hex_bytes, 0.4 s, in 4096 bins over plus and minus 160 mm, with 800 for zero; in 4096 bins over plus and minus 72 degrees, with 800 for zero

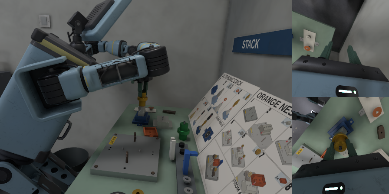R -5 240 985, 0 100 0, 56 0 83, 35. L -80 234 1329, -1 100 0, -3 0 100, 48. Base. Camera 393, 1 25 97, 100 -5 0

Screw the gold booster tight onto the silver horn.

800800800804802A9AC4E80080080080080080090C800800800
